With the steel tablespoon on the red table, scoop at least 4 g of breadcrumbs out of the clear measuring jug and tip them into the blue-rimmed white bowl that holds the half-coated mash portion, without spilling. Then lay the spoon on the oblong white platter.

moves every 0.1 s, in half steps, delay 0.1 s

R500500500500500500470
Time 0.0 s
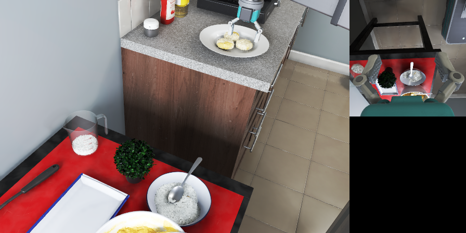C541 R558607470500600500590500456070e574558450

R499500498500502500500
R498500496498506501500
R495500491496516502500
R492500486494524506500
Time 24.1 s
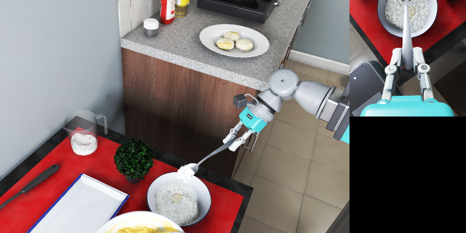C541 R543641390442574467451500587013e592604390

R496506500508496498500
R491510500516490496500
R489514504523486496500
R485514506531478499500
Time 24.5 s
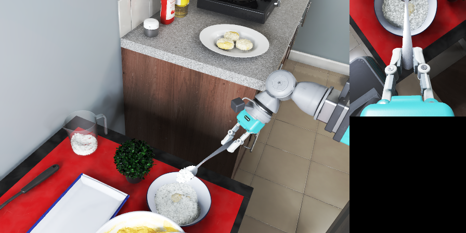C541 R542642390445578471447494584013e590604389

R482514508536472503500
R481510511538466507500
R482506510538464507500
R482502510537464509500
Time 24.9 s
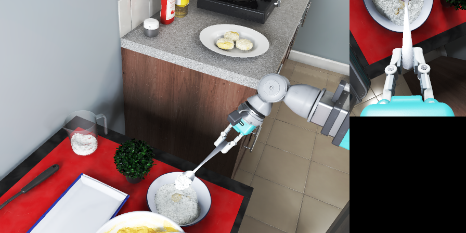C541 R538645392448583482429469563013e584604387

R483500507535462510500
R484498509535462513500
R484496509535460513500
R485494506533460514500
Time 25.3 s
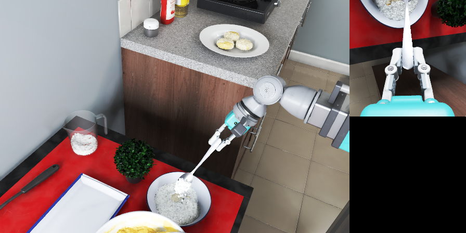C541 R535645394445583488419452534013e583604386

R486492503532460512500
R487492501530462513500
R487492501527464512500
R490492499524470510500
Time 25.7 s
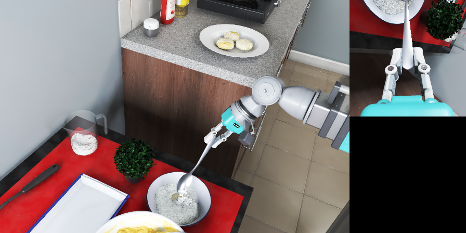C541 R531643394440580490420440494013e582604385

R493494499518478508500
R495494498513482507500
R497496499509486504500
R497496499505492502500
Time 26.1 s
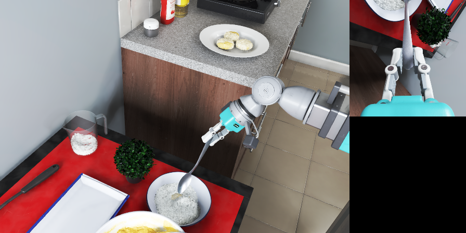C541 R530642394438578490425437477013e582604385

R500498500501498502500
R503498501496504500500
R506498503491510500500
R511498508481518499500
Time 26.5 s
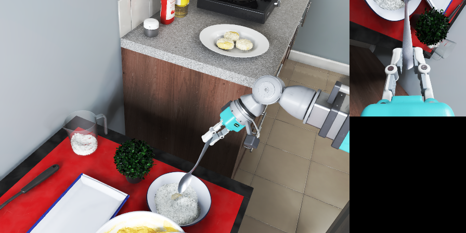C541 R530642394437577490426437478013e582604386

R515498510474526498500
R517496514465532499500
R515492515457536496500
R508490518454536496500
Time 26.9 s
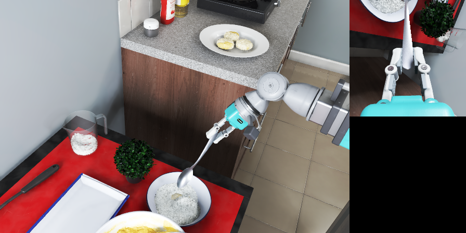C541 R534641397436575486423436507013e585604388

R503488521452534497500
R491486525450530496500
R477484533448526497500
R452486545448522492500
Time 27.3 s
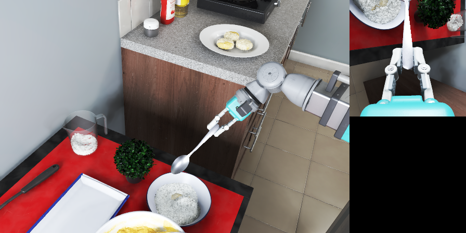C541 R533638402434571475428449547013e586604396

R430488555450518489500
R409494566457510485500
R396496573465504483500
R391498576472500483500
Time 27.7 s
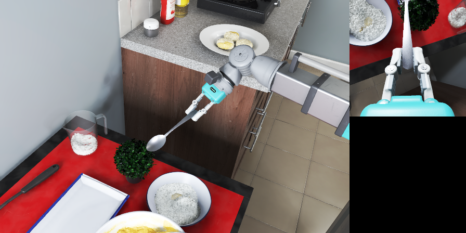C541 R514636416438566457430479568013e564604421

R387498576477496483500
R388498575482494487500
R388498575485492490500
R389498572491490491500
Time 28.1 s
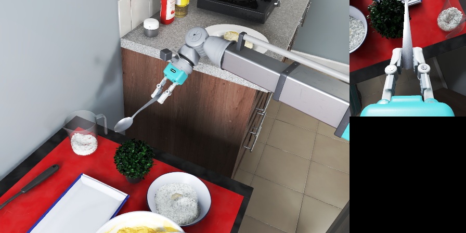C541 R493636430446565446427495568013e542604438

R387500573495488496500
R392504569501486497500
R401506561504486495500
R418510550507488496500
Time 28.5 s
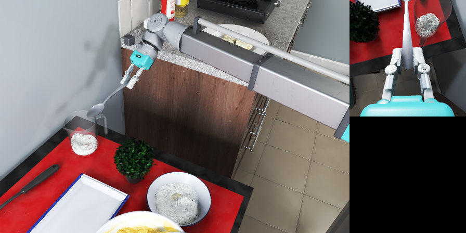C541 R469637446455566440420500560013e515604457

R434510538507490496500
R456508524505494497500
R472504515504496498500
R488502507
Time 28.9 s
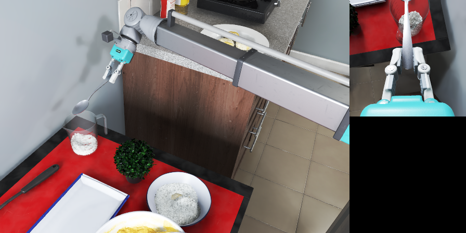C541 R456639453461570440416500555013e496604467

hold
hold
R502500499500500500500
hold
R503504496505500502500
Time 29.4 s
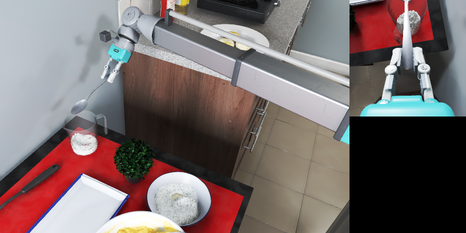C541 R456639454461570441416500555013e495604467

R506508494512502505500
R510514490523502508500
R513518486531504510500
R514520481536504512500
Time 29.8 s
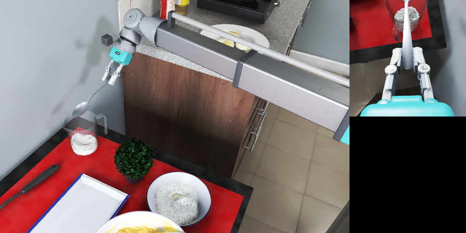C541 R457641452458575450417490555013e499604460

R513516479538504511500
R513514477540504510500
R511510474539504508500
R510506472539504508500
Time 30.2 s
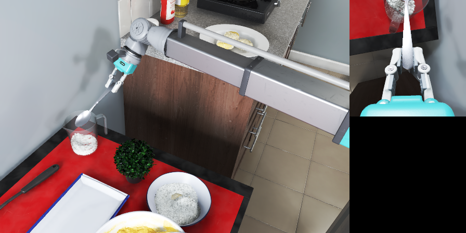C541 R460644448451582470420471552013e505604448

R507502471539504508500
R501500470537504505500
R499500469538502502500
R496500468538502498500
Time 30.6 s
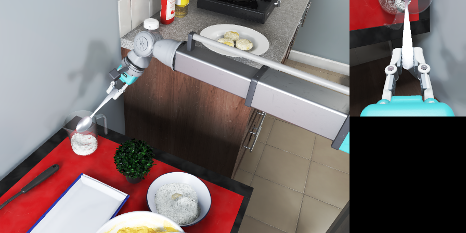C541 R461645441446584498423451542013e509604427

R496498468540502494500
R491498471538500490500
R486498471535498485500
R482500476533498482500
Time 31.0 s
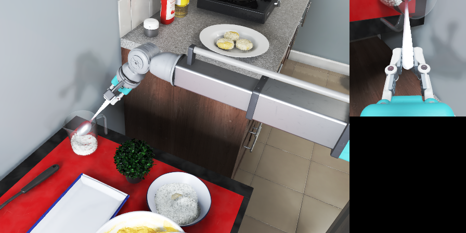C541 R460645435450584523421445527013e506604411

R478500480531498478500
R473504488526496472500
R468506495521494468500
R460508506513492465500
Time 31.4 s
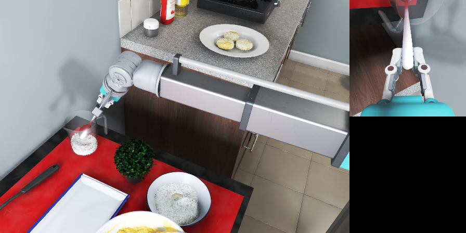C541 R454646431464585540411456514013e493604402

R457512512506492465500
R460516519497494470500
R471516523487498477500
R490512515483506494500
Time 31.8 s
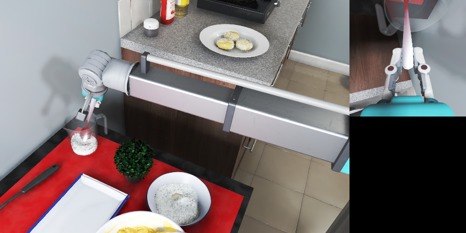C541 R447648433481589541403476508013e480604404

R506508503482512505500
R515508494481516511500
R513508499475518509500
R507510505471520505500
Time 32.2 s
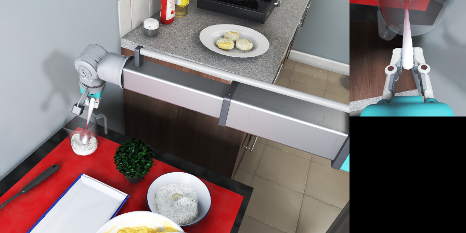C541 R447650435484594530404478518013e478604411

R502510508468522499500
R495510503469522494500
R491508500472522490500
R488506502473520488500
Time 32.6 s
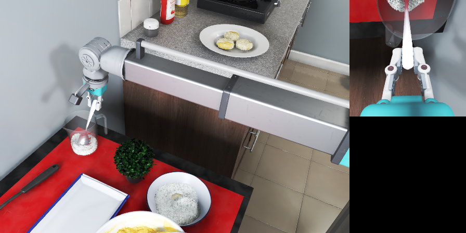C541 R447652436487598511409484537013e477604420

R488502507471518489500
R498498517468512499500
R511492528466504509500
R518486533464500518500
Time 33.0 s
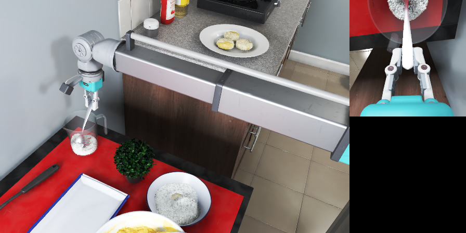C541 R445653437493599491414499550013e472604431

R517482532465500519500
R516478530466500521500
R518472529466500521500
R519468531468500520500
